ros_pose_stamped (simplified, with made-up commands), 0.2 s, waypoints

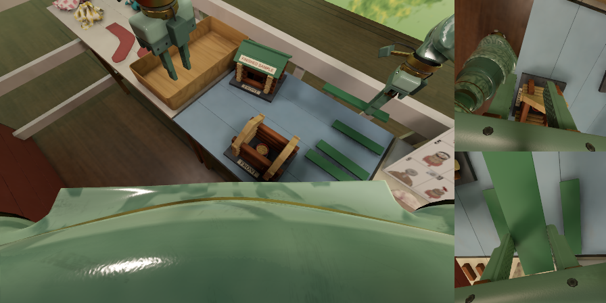R 411 -479 1049, -16 12 -98, 73 -65 -20, 43. L 428 106 1188, 0 0 -100, 76 -65 0, 36. Base. Camera 91 -2 1466, 39 -1 -92, -3 -100 0
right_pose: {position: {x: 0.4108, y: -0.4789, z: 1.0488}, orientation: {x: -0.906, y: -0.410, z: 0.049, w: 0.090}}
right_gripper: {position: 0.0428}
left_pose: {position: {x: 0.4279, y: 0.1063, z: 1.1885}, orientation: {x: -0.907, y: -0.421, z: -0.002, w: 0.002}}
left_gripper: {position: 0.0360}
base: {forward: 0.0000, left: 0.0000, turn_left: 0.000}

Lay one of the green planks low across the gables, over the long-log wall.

right_pose: {position: {x: 0.3904, y: -0.3814, z: 1.0428}, orientation: {x: -0.898, y: -0.407, z: 0.073, w: 0.151}}
right_gripper: {position: 0.0329}
left_pose: {position: {x: 0.4274, y: 0.1063, z: 1.1884}, orientation: {x: -0.908, y: -0.419, z: 0.000, w: 0.000}}
base: {forward: 0.0000, left: 0.0000, turn_left: -0.001}
